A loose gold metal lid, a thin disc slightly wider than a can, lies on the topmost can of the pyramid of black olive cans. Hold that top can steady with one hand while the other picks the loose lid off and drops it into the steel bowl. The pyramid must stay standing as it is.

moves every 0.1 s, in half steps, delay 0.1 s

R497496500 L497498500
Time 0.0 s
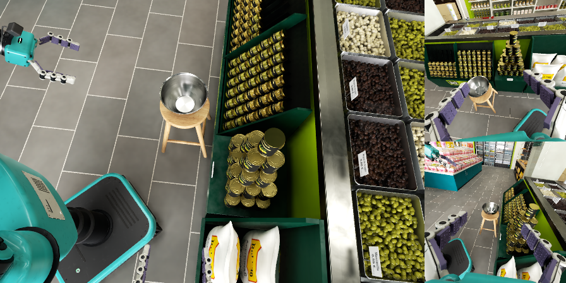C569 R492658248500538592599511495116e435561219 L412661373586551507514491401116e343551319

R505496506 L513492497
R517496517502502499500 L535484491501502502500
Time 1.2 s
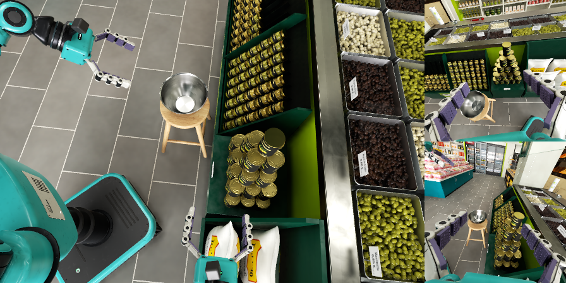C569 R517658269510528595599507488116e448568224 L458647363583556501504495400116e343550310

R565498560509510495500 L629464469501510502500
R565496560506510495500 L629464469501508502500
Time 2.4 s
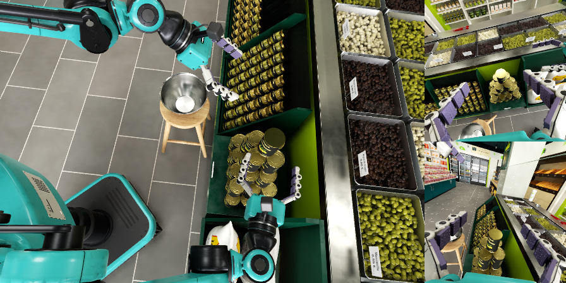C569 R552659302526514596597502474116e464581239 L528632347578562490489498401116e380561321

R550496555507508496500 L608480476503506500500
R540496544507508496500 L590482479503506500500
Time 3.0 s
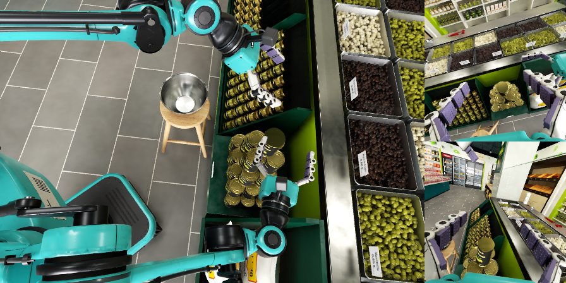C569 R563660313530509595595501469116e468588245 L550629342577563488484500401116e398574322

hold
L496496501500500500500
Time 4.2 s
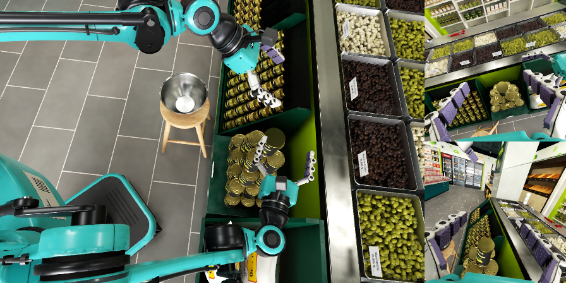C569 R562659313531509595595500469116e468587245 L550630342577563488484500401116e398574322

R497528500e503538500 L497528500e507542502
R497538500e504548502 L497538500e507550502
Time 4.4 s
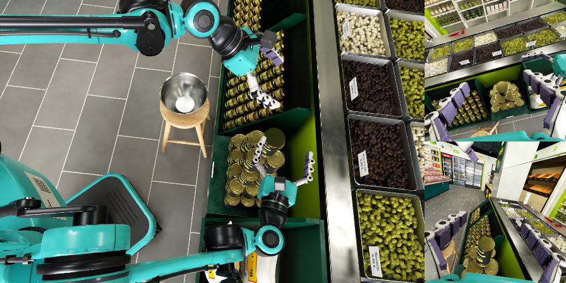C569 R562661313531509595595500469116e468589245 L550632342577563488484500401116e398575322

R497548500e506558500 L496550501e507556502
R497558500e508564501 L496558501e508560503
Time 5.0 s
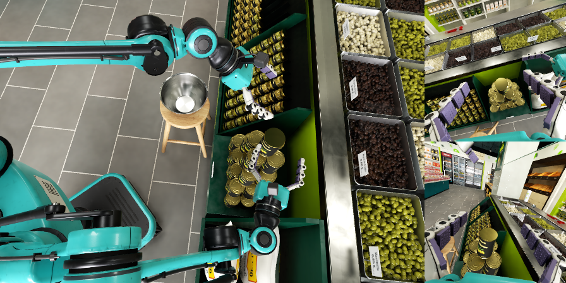C569 R562676313531509595595501469116e469603245 L550647342577563488484500401116e398588322

R496544501e504554502 L496544501e507556502
R496546501e504556502 L496546501e507556502
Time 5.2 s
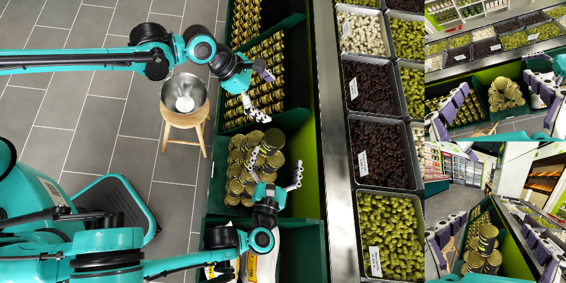C569 R562681313531509595595500469116e469607245 L550651342577563488484500401116e398593322

R497548500e504556502 L496548501e507558502
R497546500e504556502 L497546500e507558502
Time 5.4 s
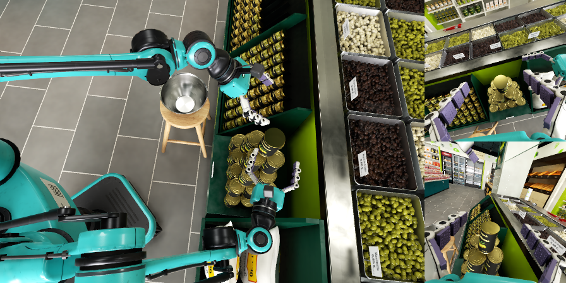C569 R562685313531509595595500469116e469611245 L550655342577563488484500401116e398597322

R497546500e504556502 L497546500e507558502
R497544500e501556502 L497544500e507558502
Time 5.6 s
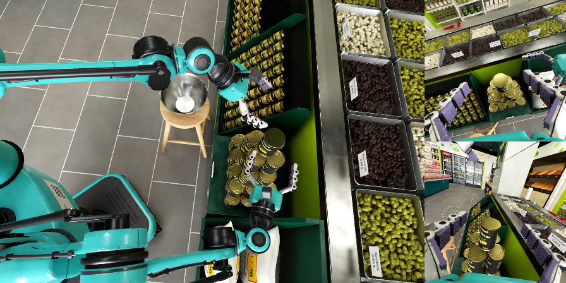C569 R562690313531509595595500469116e469616245 L550660342577563488484500401116e398602322

R497546500e503556500 L497546500e507558502
R498548501e504556502 L497548500e507556502
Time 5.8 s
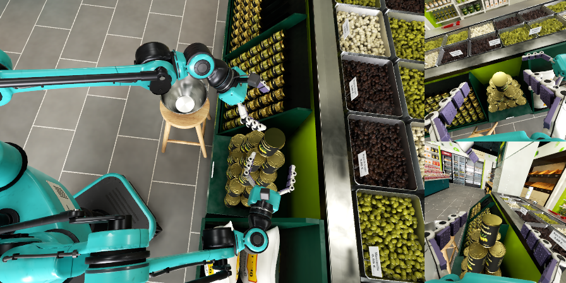C569 R562694313531509595595500469116e469621245 L550664342577563488484500401116e398607322

R498546501e504554502 L497546500e507554502
R498544501e504554502 L496544501e507554502
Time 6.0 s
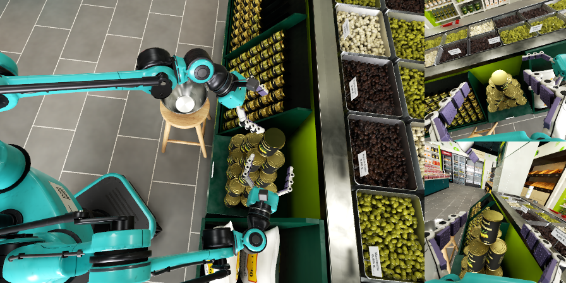C569 R562699313531509595595500469116e469625245 L550669342577563488484500401116e398611322

R497542500e501552502 L496542501e504556502
R496544501e501554502 L496544501e505556503
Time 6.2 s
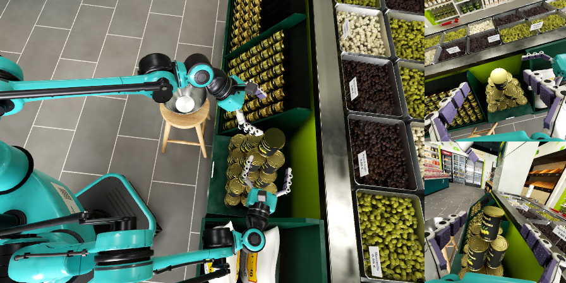C569 R562703313531509595595500469116e469630245 L550673342577563488484500401116e398615322

R497544500e503554500 L497546500e507556502
R497546500e503554500 L497546500e507556502
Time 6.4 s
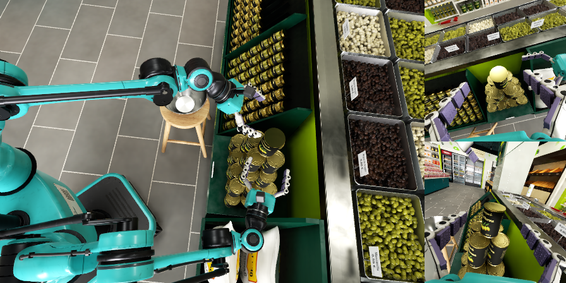C569 R562707313531509595595500469116e469634245 L550677342577563488484500401116e398620322

R497546500e503554500 L497546500e507556502
R497544500e501552502 L497544500e507556502
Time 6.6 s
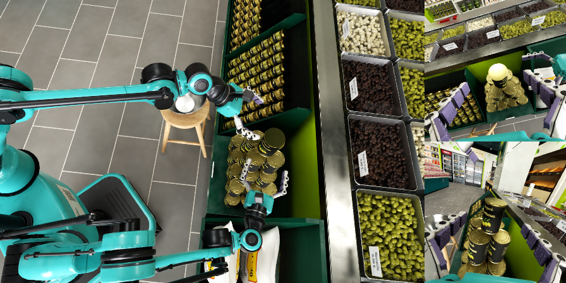C569 R562712313531509595595500469116e469638245 L550682342577563488484500401116e398624322

R497536500e500548500 L497538500e504554502
R497526500e497540500 L497528500e504550502
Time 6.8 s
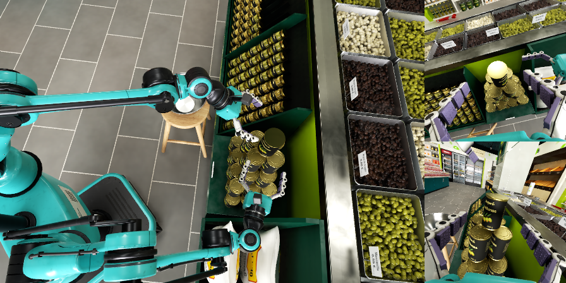C569 R562716313531509595595500469116e469643245 L550686342577563488484500401116e398628322

R497516500e498528501 L497516500e504536502
hold
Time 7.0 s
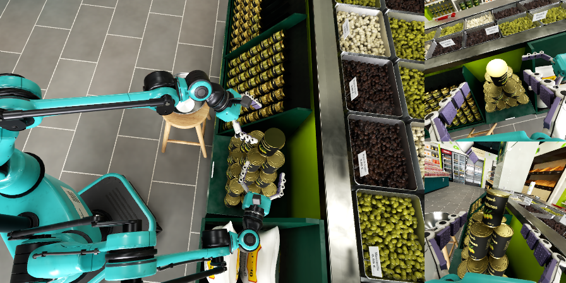C569 R562719313531509595595500469116e469646245 L550689342577563488484500401116e398633322

hold
hold
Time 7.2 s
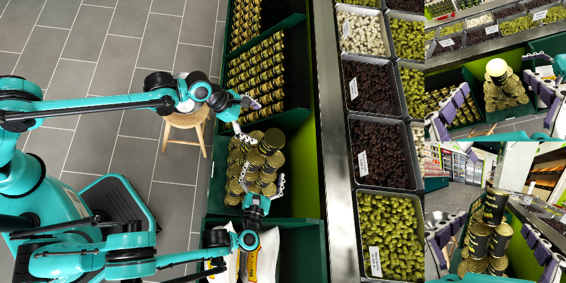C569 R562719313531509595595500469116e468647245 L550689342577563488484500401116e398634322

R506504529 L503502500500500500492
R515510558499500498492 L509508498500500500484
R523516586 L520518496
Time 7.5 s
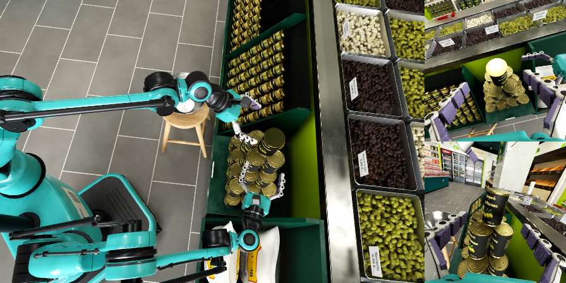C569 R563719313531509595595500469116e468648246 L550690342577563488484500401116e398634322

R525518591499502498484 L529526494500500500488
R523516586 L538532492
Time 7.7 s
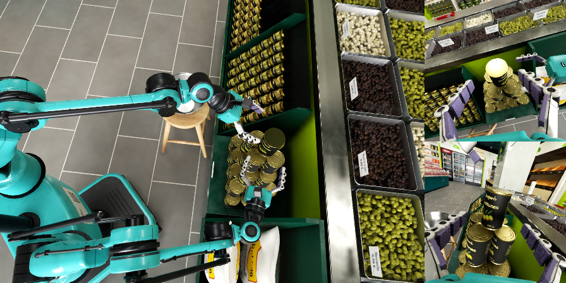C569 R565721321530509595595500470113e470650249 L552691341577563488484500401100e400636322

R518514574502502499497 L539534490
R513510555 L542536491
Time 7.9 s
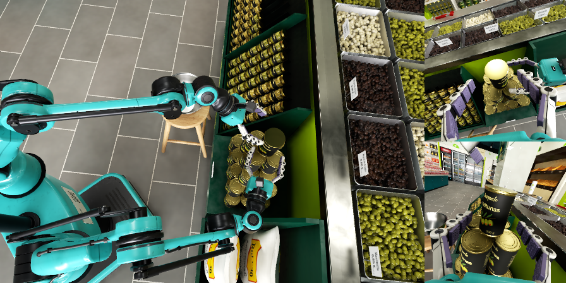C569 R567723329531509595595500469100e471653253 L555694341577563488484500401096e403639323

R508504538500500500486 L542536491
R503500519 L539532490
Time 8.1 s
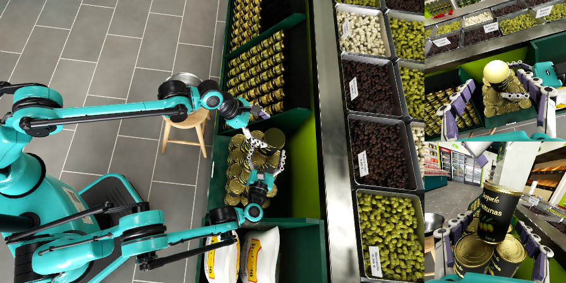C569 R569724335531508595595500469096e472656256 L559698340576563488484500401096e407643323

R500498506500500500480 L533528490
R498496501 L528522492
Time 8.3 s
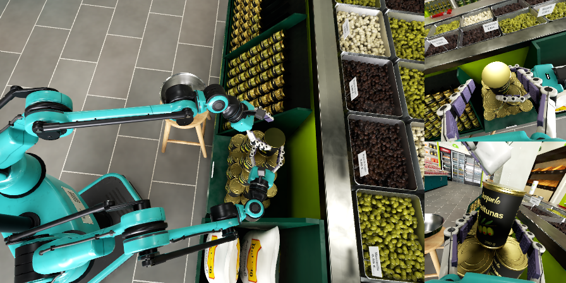C569 R570725337531509595595500469082e472657257 L563701339576563488484500401096e410648323

L522518495
L514512498
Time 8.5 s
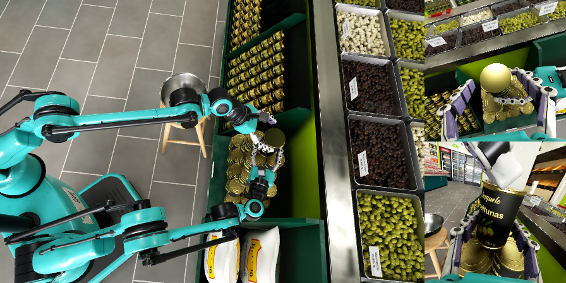C569 R570725337531509595595500469070e472657257 L566704338576563488484500401096e413652323

R497496500500500500495 L509508498
hold
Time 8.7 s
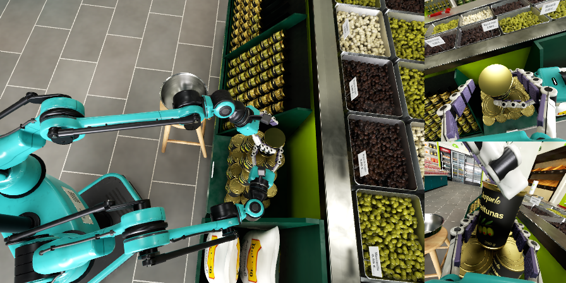C569 R570725337531509595595500469070e472657257 L568706338576563488484500401096e415654323

hold
hold
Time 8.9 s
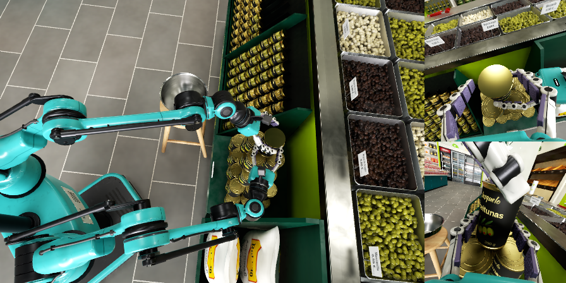C569 R570725337531509595595500469070e472657257 L569706338577563488484500401096e415655323

L497496500499502498474
hold
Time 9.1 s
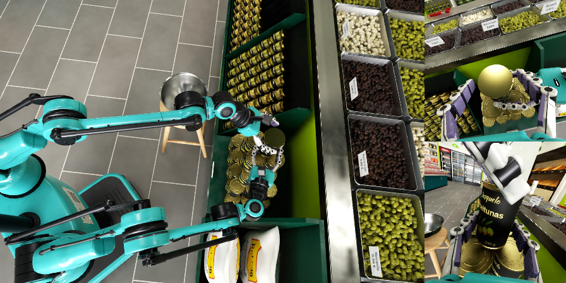C569 R570725337531509595595500469070e472657257 L569706338577563488484500401096e415655323

L497496503500500500500
hold
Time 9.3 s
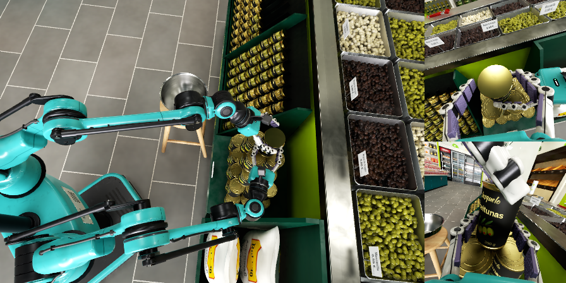C569 R570725337531509595595500469070e472657257 L569706338577563487483500401084e415656323

hold
L497496500
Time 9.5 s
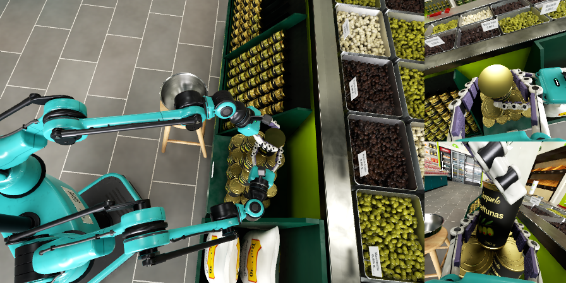C569 R570725337531509595595500469070e472657257 L569706338577563487484500401075e415656323

L497490500500500500493
L497482500500500500504
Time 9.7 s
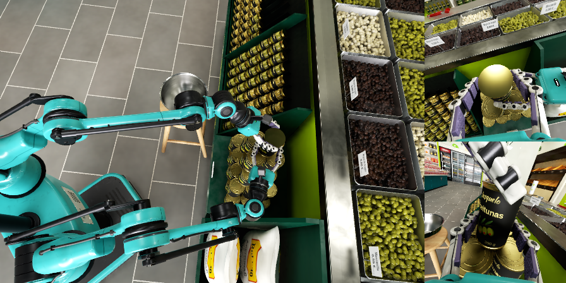C569 R570725337531509595595500469070e472657257 L569706338577563487484500401075e415656323

L491470502
L483456504
